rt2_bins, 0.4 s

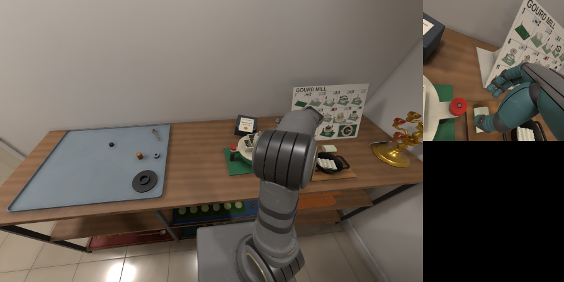R 473 -238 164, 6 8 -99, 76 -65 0, 38, tips 12 14 104, 20 64 105, 6 65 106. Base. Head -6 47. Camera 19 150 661, 68 -7 -73, -10 -99 0

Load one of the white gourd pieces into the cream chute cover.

0 128 127 129 129 127 127 133 128 128 128 128 128 128 128 128 128 128 128 128 128 128
